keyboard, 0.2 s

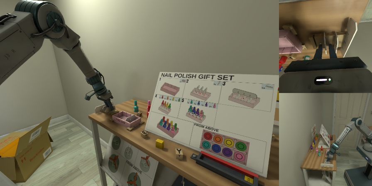R -206 300 764, 25 93 27, -73 0 68, 21. Base. Camera 341, -2 27 96, 100 6 0

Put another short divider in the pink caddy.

> x21
